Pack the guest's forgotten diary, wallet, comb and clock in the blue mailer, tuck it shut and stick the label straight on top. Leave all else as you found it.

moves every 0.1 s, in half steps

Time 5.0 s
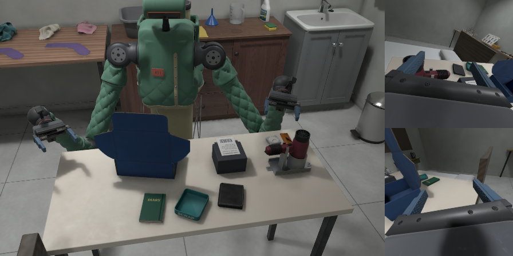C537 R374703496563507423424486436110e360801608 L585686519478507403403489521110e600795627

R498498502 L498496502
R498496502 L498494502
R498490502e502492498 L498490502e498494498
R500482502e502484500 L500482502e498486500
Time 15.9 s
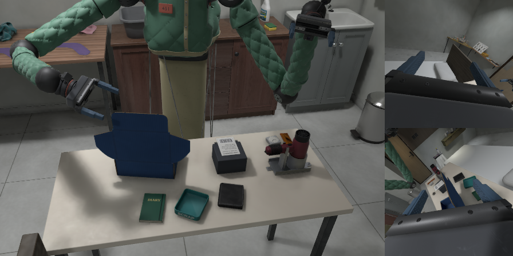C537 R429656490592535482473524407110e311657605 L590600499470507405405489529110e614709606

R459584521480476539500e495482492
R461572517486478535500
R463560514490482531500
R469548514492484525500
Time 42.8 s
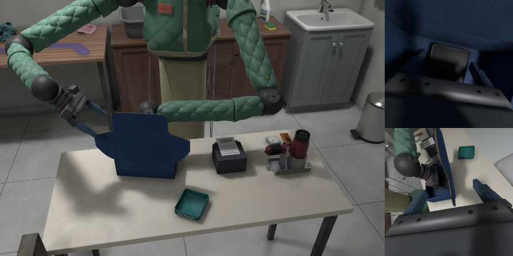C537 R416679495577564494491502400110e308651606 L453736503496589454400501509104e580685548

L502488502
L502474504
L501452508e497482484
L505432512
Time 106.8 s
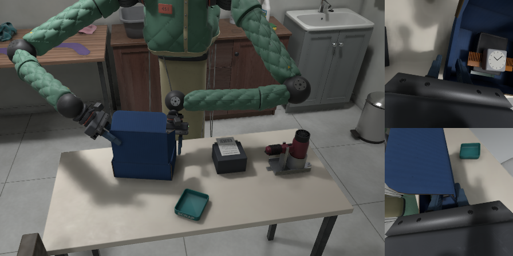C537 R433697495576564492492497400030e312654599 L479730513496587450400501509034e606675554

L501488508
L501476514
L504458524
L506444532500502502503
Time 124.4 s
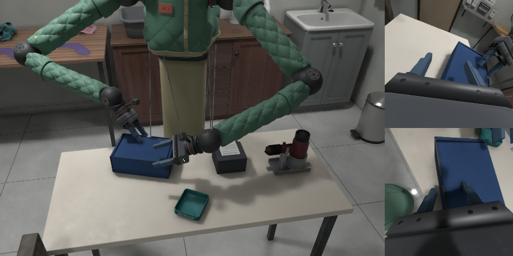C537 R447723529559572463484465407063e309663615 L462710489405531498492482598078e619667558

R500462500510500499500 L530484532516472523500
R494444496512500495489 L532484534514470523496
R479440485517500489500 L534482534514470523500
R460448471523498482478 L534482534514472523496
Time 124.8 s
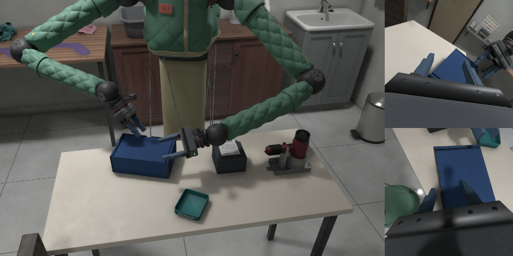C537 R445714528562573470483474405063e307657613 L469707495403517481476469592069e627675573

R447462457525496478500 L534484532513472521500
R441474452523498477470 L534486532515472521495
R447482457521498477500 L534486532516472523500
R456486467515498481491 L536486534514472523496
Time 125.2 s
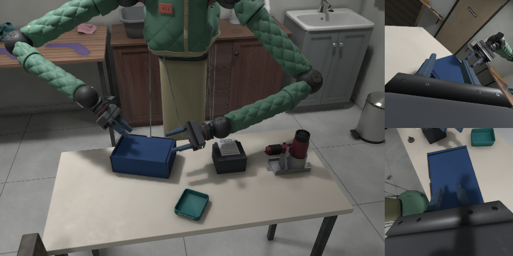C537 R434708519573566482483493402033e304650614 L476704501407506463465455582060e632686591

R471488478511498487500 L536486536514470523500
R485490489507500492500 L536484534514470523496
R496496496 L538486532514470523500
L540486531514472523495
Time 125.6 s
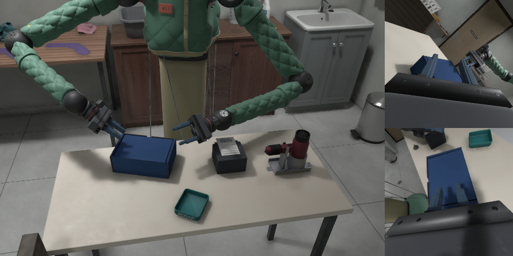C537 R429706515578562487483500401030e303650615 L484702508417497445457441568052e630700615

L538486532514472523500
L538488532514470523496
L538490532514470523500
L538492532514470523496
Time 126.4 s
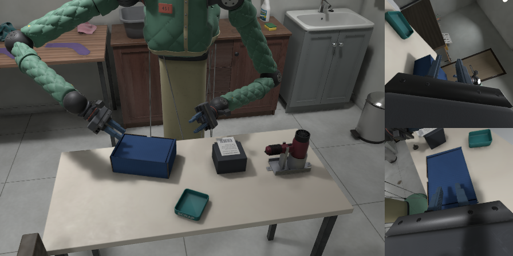C537 R429707515578562486483500401030e304651615 L500700520449490415459416535035e606721666

L540506529514472523500e385532612
Re501496492 L540508529514470523500e383524606
L542512529516470523500e378516598
L542514527513470521500e376510592
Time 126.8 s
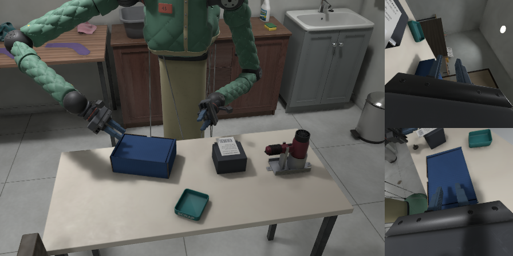C537 R429707515578562486483500401030e303650614 L508702526468493405467407518032e583725689

L542518527513470521500e373504584
L540520528513470521500e373498574
L540522529516472523500e370490568
R502496502 L540522527513474521500e379488556
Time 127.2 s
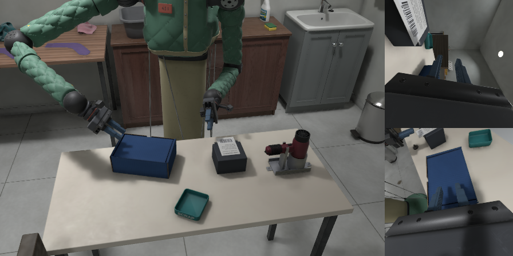C537 R429707515578562486483500401030e304650614 L516706532489500401480402502032e557724706

L525514516509482513500e436492526
L510506507e494500500
Le527504486
L514506507502492506500e498502500
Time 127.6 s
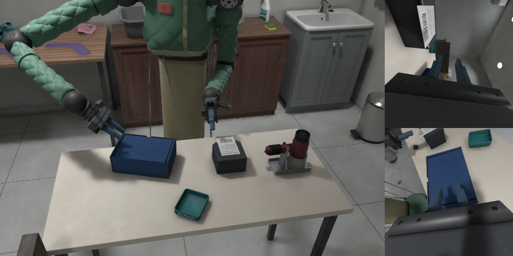C537 R429707515578562486483500401030e304650614 L519709534497504400486401497032e552723710

L525516518509482513500e443492522
L532522526511478517500e422488529
L528522524511478517500e443488522
L525518516509482513500e474496508
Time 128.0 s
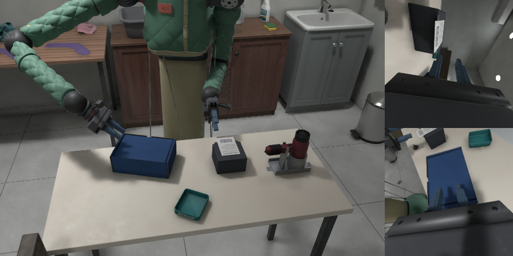C537 R429707515578562486483500401030e303650614 L525713538510511401498401489032e541720716

L519510511505488508500e494500500
R506498500 L512506505502494504500
L506502504
hold
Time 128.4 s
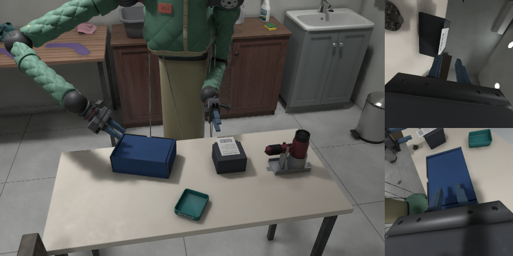C537 R430707515578562487483500401030e304650614 L527715539515514402502401487032e541720716

hold
L502498502500500500496
L504506496
L503518490500500500495
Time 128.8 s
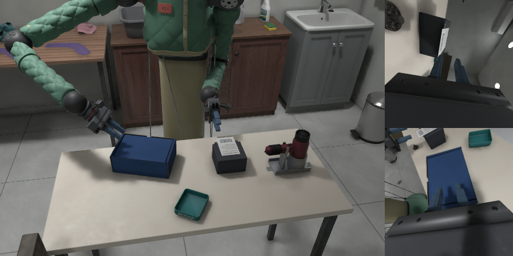C537 R429707515578562486483500401030e304650614 L527715539515514402502401486028e541720716

L505530480
L506534474
L508524467
L508512467
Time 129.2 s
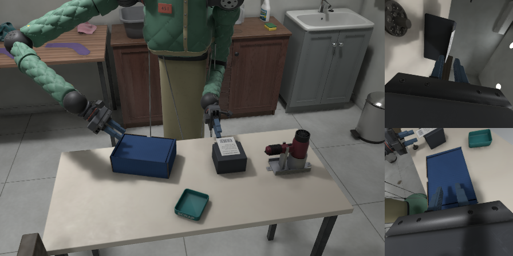C537 R429707515578562486483500401030e304650614 L528721533515514402502401487024e539722712

L506502470
L505498478
L503498488
L504498496
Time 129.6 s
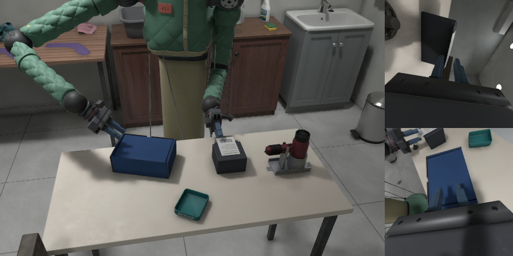C537 R429707515578562486483500401030e304650614 L529722528515514402502401487024e541725706

hold
L502498502500500500476
hold
L502498502
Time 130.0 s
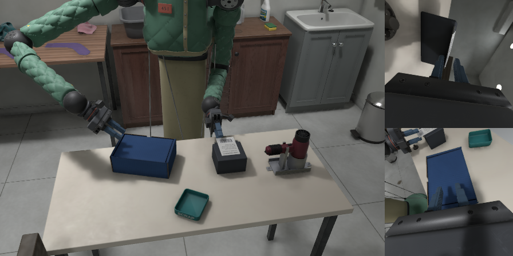C537 R429707515578562486483500401030e304650614 L529722528515514402502401486014e542725706

hold
hold
hold
L502496502
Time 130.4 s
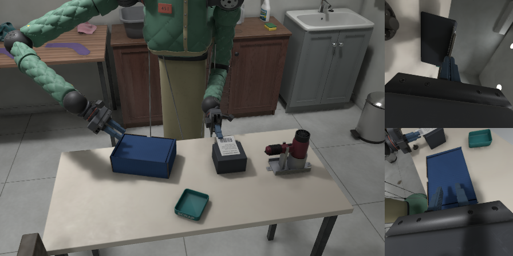C537 R429707515578562486483500401030e304650614 L529722528515514402502401486000e542725706

L502488504
L500478506
L499456508500502502500
L493440508500506502500
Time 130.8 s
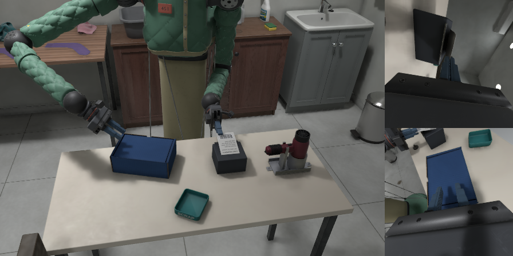C537 R429707515578562486483500401030e304650614 L528716529514514402502401486000e545726705

L476442502500518500500
L457456493500530500500
L447474487500536500500
L447490487500538500500
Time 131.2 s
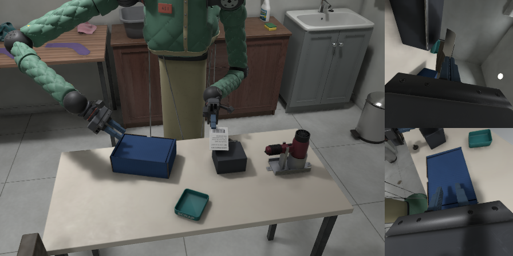C537 R430707515578562486483500401030e304650614 L519708527494514401499401486000e569727696

L447496487500538500500
L447498489500538500500
L447498489498540500500
L451498491500540500500
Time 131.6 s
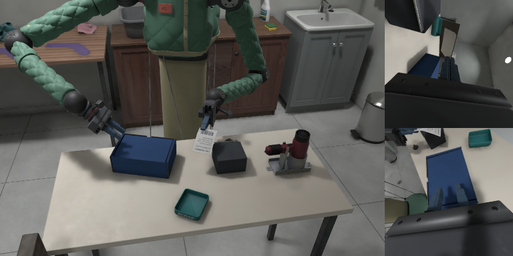C537 R429707515578562486483500401030e303650614 L508708525468514406495401487000e595723680

L453500491500540500500
L453500491500538500500
L453498493500538502500
L451496493500540500500
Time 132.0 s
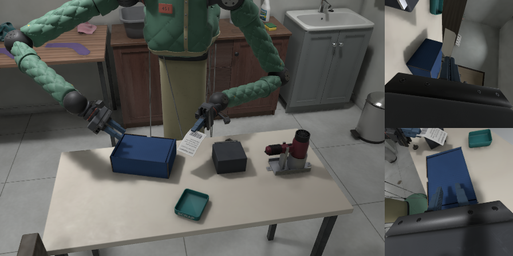C537 R429707515578562486483500401030e303650614 L498708523444514418492401488000e617715657

L453498493500540500500
L455498493500540500500
L456498495500540500500
L458496497500540500500
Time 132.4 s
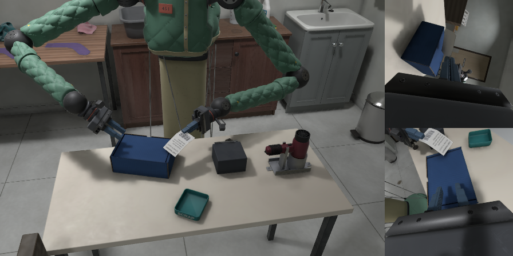C537 R429707515578562486483500401030e303650614 L488708521424514437489401491000e633702631

L464498496500536500500
L468498496500530500500
L468496498500528500500
L470496498500528500500
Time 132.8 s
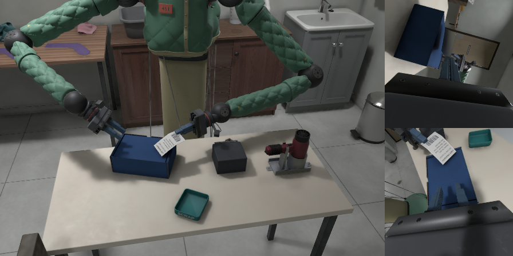C537 R429707515578562486483500401030e303650614 L481708520412514454488401494000e639687607

L472496498500526500500
L474498498500526500500
L472498500500526500500
L472496498500526500500
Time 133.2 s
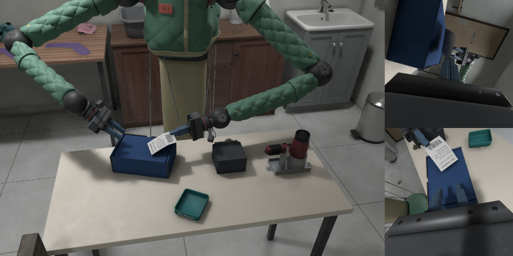C537 R429707515578562487483500401030e303649614 L475709519406514470487401496000e640674587

L470496498500528500500
L466498498500530500500
L462496498500534500500e455434397
L458496497500536500500e446446403
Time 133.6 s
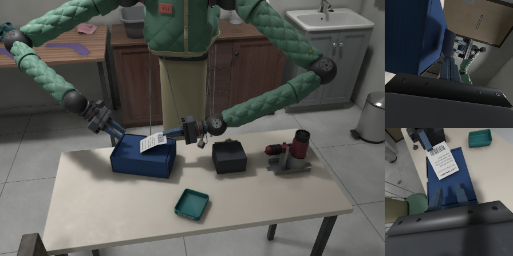C537 R429707515578562487483500401030e303649615 L468708518401513491487401499000e634660568

L460498497500536498500e440450408
L462498496500532498500
L468496498500528498500
L478498499500520500500
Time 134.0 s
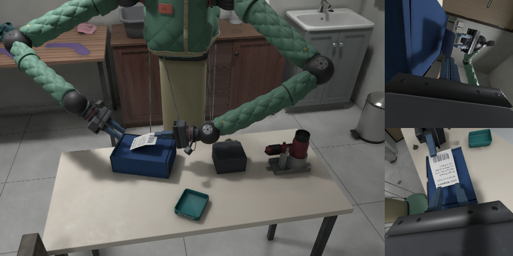C537 R429707515578562487483500401030e303649615 L460708517402514513486401502000e624651552

L488498501500512500500
L496496502500506500500
L500496502
hold
hold
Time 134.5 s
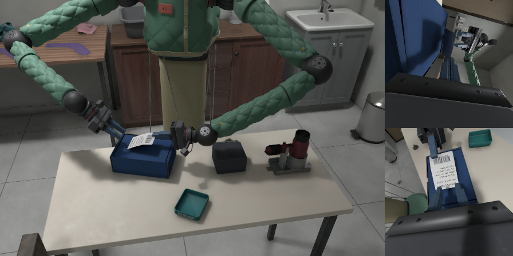C537 R429706515578562486483500401030e303649615 L458709517402514517486401502000e621650549

L504506498
R502498502 L506516496
R510504501 L508526495498500500500
R520512501 L510528497
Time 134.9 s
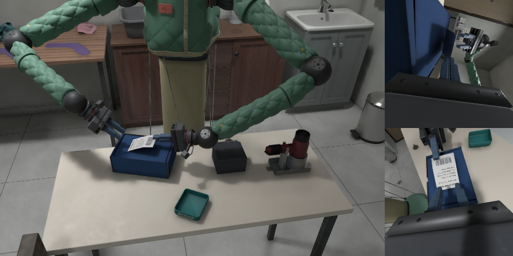C537 R430707515578562486483500401030e303650614 L459712516402514517486401502000e620651549

R532522502 L510524497
R538528502 L510518497
R542532501 L506510502
R538532502
